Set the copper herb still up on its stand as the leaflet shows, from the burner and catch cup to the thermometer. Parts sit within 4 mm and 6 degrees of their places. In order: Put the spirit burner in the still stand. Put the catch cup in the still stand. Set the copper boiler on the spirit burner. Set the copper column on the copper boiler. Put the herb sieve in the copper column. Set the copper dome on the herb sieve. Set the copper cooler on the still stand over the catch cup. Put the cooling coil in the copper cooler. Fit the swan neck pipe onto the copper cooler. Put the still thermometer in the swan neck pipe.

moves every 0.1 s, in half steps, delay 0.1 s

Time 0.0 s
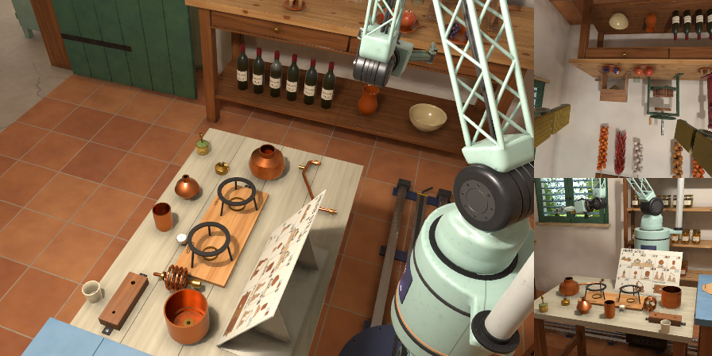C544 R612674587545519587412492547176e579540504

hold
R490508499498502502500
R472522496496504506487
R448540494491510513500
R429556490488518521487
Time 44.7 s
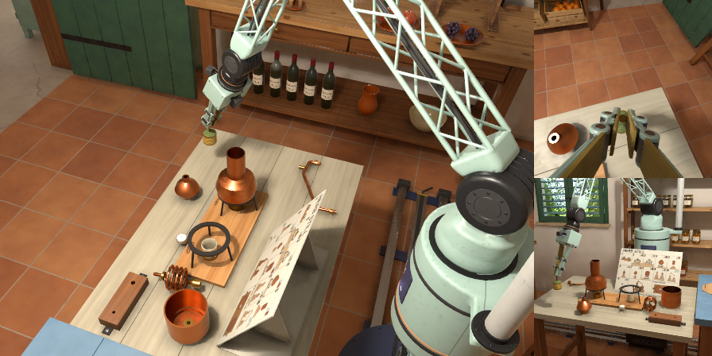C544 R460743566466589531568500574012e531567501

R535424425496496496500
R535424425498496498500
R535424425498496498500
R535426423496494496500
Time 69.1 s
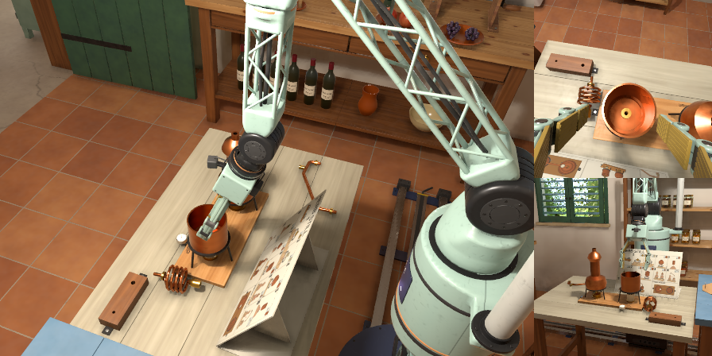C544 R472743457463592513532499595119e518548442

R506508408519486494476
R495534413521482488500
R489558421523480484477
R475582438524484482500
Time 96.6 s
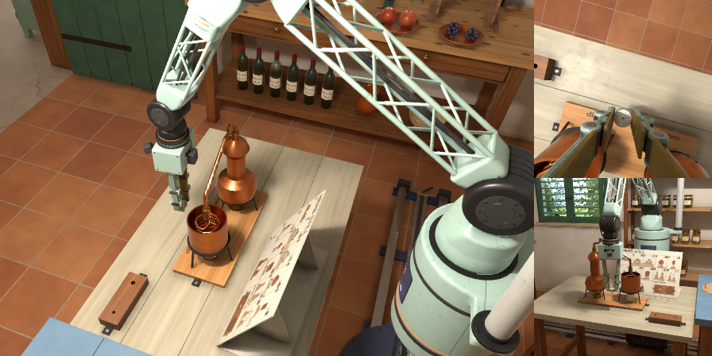C544 R443760493499600500521501598032e502576468

R515404559500516498500
R522402552502516498500
R530400543502514498500
R537400533500514498500
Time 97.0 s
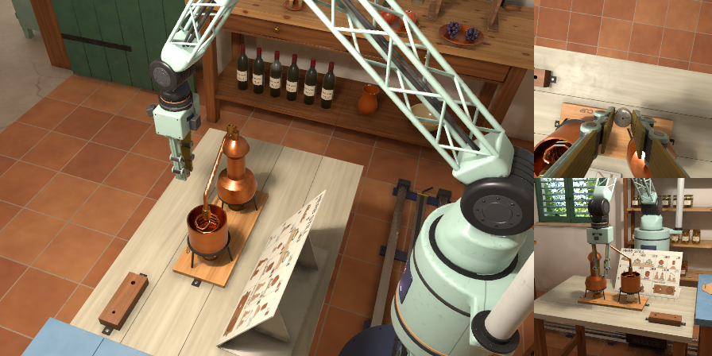C544 R446739505499600500532501595032e514564472

R546400524500512496500
R551400514500512496500
R558402503500512496500
R565406495498510496500
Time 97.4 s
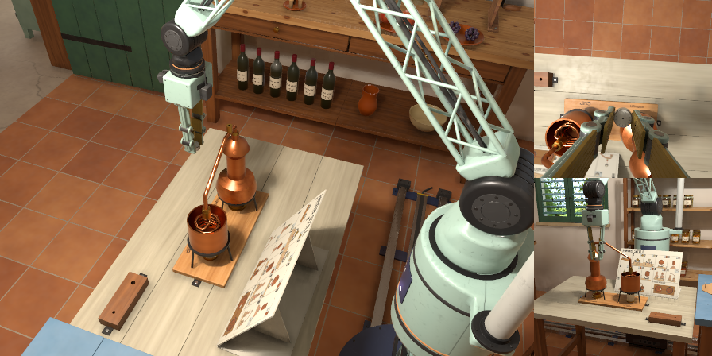C544 R455718511499600500541500591032e528549470

R567410490498510496500
R567410488498510496500
R569412486498510496500
R565422488498510496500
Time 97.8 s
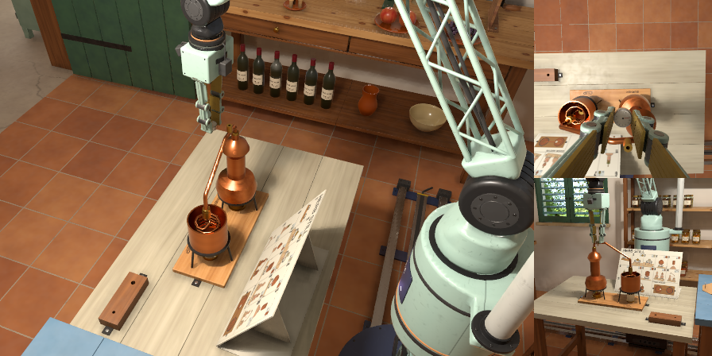C544 R469698509498600501548500588032e545534463

R549458490498510496500
R529494492497506494500
R510520497
R504524498498502496500
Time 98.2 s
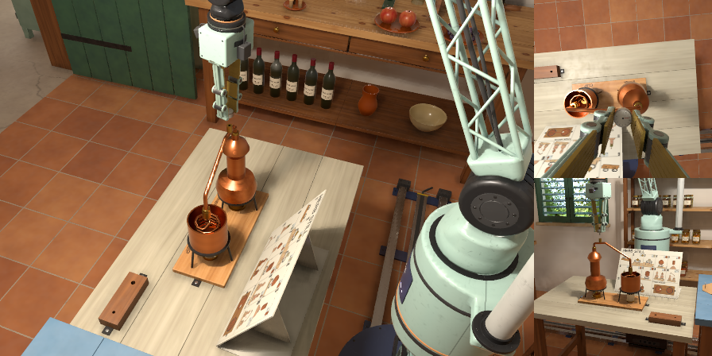C544 R480688507498600501554500584032e556526458

R500514500
R500504500
hold
hold
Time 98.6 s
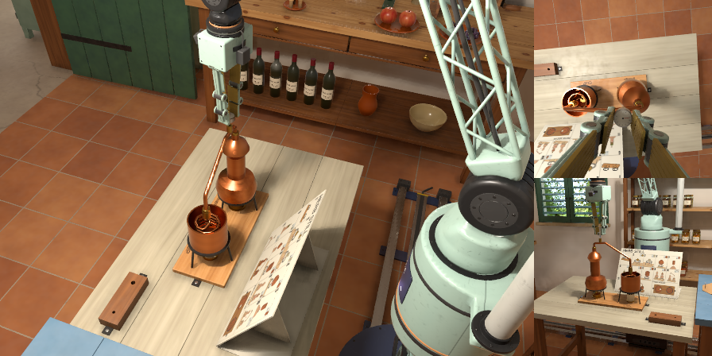C544 R480691507500600500554500584032e554528460

hold
R500502500
R500506502
R500508502502500502500
R500510500
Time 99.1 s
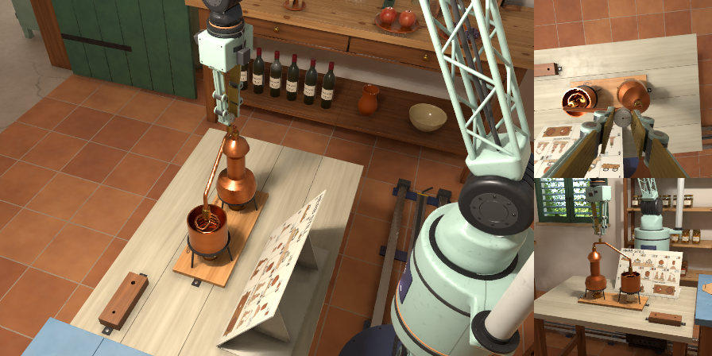C544 R480691507500600500554500584032e554528460

R500508498
R500510500
R500508500
R500508500
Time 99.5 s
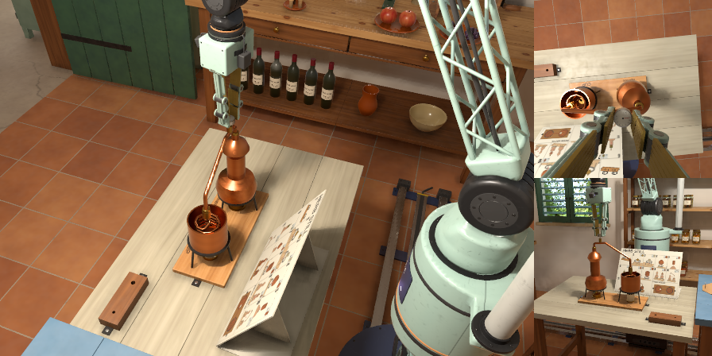C544 R480693507499600501554500584032e554528460

R500510500
R500510500
R500508500
R500504500500500500518
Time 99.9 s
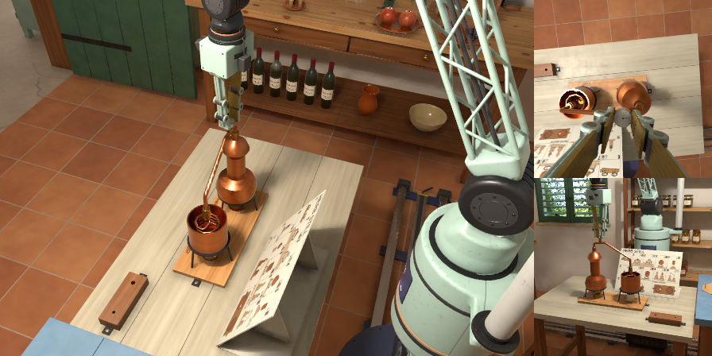C544 R480696507499600501554500584032e553529461

hold
hold
R500500500
hold
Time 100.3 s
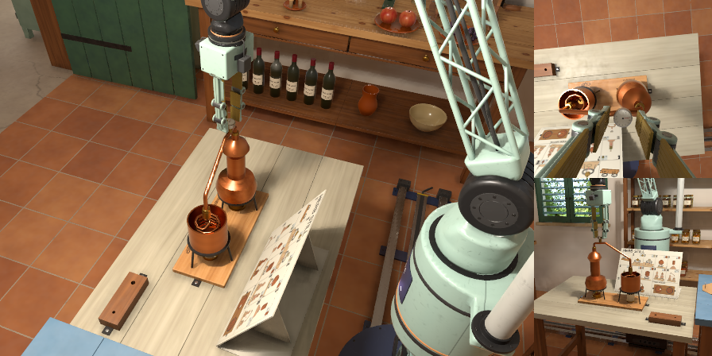C544 R480696507499600501554500584050e552529461

hold
R500482500500500500514
R500466500
R500462500
R500468500500500500527
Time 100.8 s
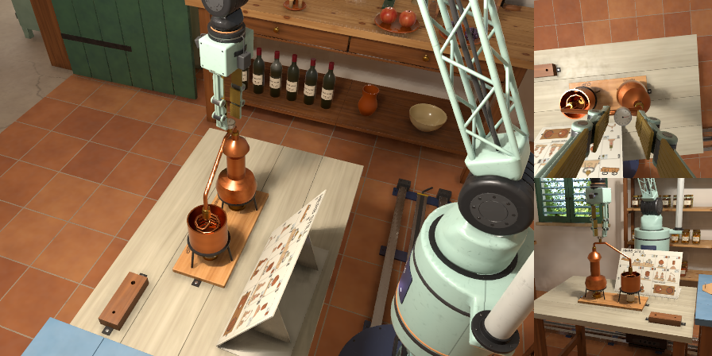C544 R480692507499600501554500584054e554528460

R500450500
R502424498498500498528
R500410500
R498412502500500500520
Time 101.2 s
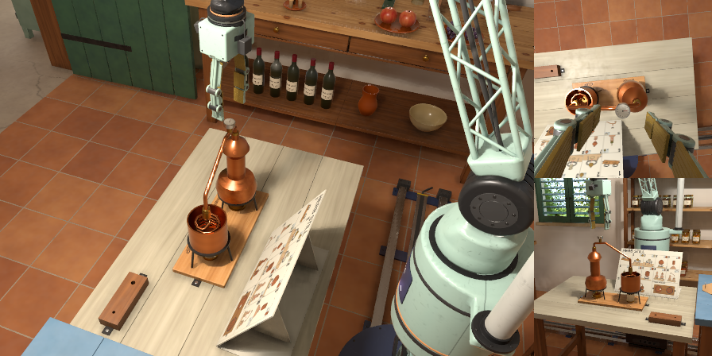C544 R481681507499600501554500584090e560524456

R502430500
R502450498
R498478502498500498500
hold
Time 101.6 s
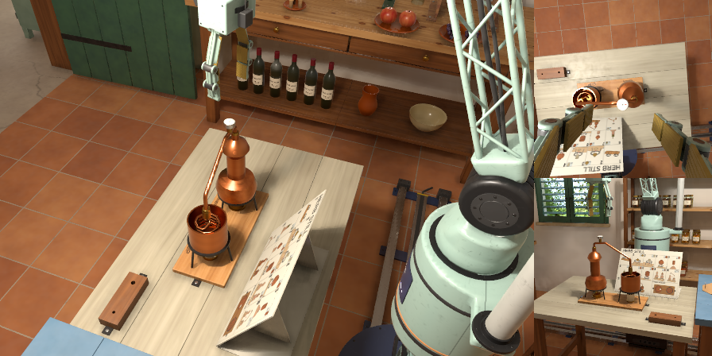C544 R481666507499600501554500584110e567520452

hold
hold
hold
hold
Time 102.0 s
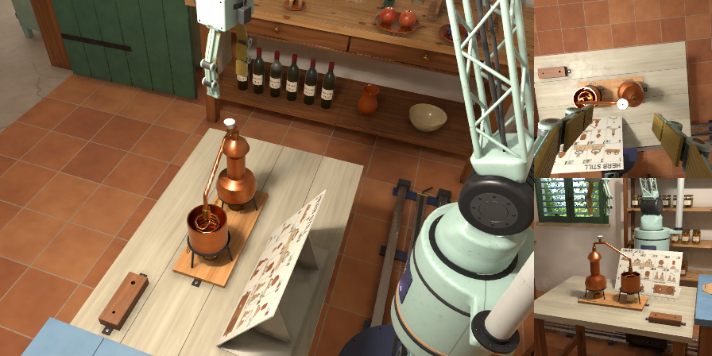C544 R480665507499600500554500584110e566520452

hold
hold
hold
hold
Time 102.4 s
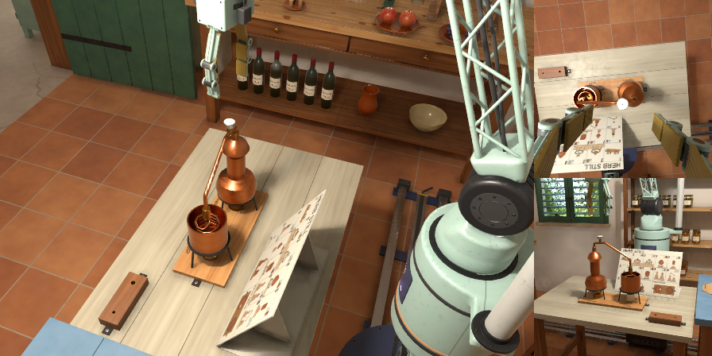C544 R480665507500600500554500584110e566520452

hold
hold
hold
hold
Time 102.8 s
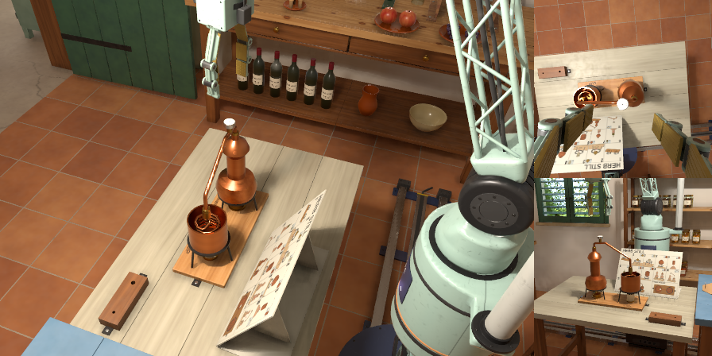C544 R480665507500600500554500584110e566520452

done
